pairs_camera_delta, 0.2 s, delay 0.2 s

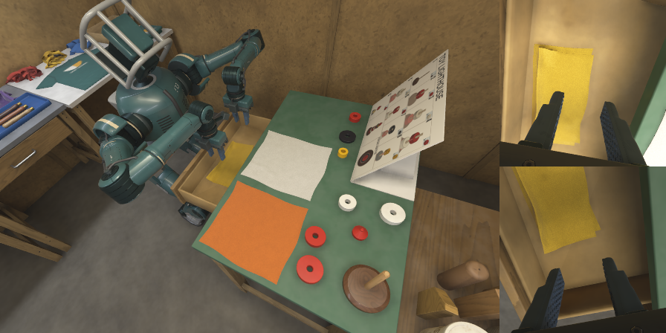R -125 -45 878, 12 59 80, 88 31 -36, 42. L -34 -197 979, 13 59 80, 88 31 -37, 40. Base. Camera 1506, -13 -60 -79

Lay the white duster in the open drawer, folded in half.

R: position x=+51 y=+17 z=-22 rotation rx=-0.1 ry=+0.1 rz=-0.1 grip=+20 | L: position x=+52 y=+18 z=-22 rotation rx=+0.0 ry=+0.1 rz=-0.1 grip=+21 | base forward=+0 left=+0 turn_left=+0.0
